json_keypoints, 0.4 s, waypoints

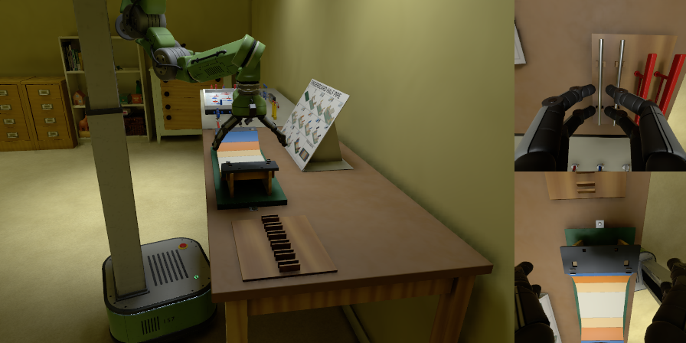R 240 -499 940, 0 -2 -100, -97 25 -1, 126, tips 19 -96 131, 18 96 132, -18 96 133, -18 -96 132. L 460 106 855, 0 0 -100, -97 26 0, 14, tips 19 15 147, 18 -15 146, -18 -15 146, -18 15 146. Base. Camera -133 -1400 1259, 37 85 -37, 92 -40 0
{"right": {"points": [239.9, -497.0, 1059.8, 310.6, -517.9, 940.2, 169.3, -481.1, 939.5], "thumb": [18.8, -96.4, 131.3], "index": [18.4, 96.3, 132.4], "middle": [-18.4, 96.1, 132.8], "ring": [-18.4, -96.3, 132.4]}, "left": {"points": [460.1, 105.1, 974.6, 443.5, 110.0, 854.7, 476.1, 101.3, 854.5], "thumb": [18.7, 14.7, 146.7], "index": [18.4, -15.0, 146.5], "middle": [-18.4, -14.5, 146.4], "ring": [-18.4, 14.5, 146.4]}, "base": [0.0, 0.0, 0.000]}

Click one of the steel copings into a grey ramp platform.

{"right": {"points": [240.2, -497.1, 1059.6, 310.8, -518.0, 940.0, 169.4, -481.2, 939.3], "thumb": [18.8, -95.4, 131.8], "index": [18.4, 96.3, 132.5], "middle": [-18.4, 95.9, 132.9], "ring": [-18.4, -96.3, 132.3]}, "left": {"points": [461.2, 105.6, 931.9, 444.4, 110.5, 812.0, 477.6, 101.6, 811.9], "thumb": [18.7, 14.6, 146.7], "index": [18.4, -15.4, 146.6], "middle": [-18.4, -15.4, 146.4], "ring": [-18.4, 15.4, 146.5]}, "base": [0.1, -0.2, 0.000]}
